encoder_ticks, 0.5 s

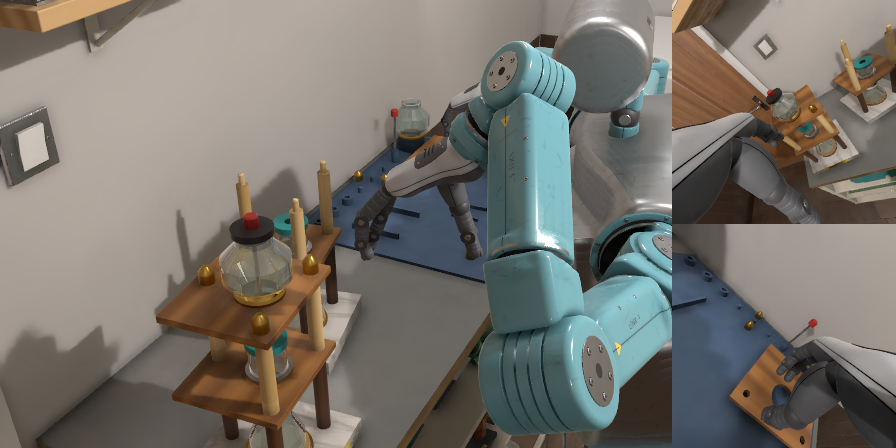R joints 117 117 -105 88 88 -53 -9, 315 -700 104, 0 1 -100, 93 -36 0, 47, tips 15 16 125, 24 78 126, 7 78 125. L joints 123 64 -48 130 105 -116 68, 341 269 401, 0 0 -100, -100 0 0, 96, tips 15 12 123, 21 -106 124, 4 -106 125. Torso joints 248. Base. Camera 280 1045 878, 17 -85 -50, -98 -17 -6
3381,3378,848,3048,3051,1448,1947,47,15,16,125,24,78,126,7,78,125,3447,2775,1496,3529,3238,731,2816,96,15,12,123,21,-106,124,4,-106,125,248,0,0,2048

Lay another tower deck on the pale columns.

3436,3344,732,2879,3157,1511,1777,48,15,15,125,24,78,126,7,78,125,3447,2776,1497,3530,3238,732,2817,96,15,12,123,21,-106,124,4,-106,125,248,0,0,2048
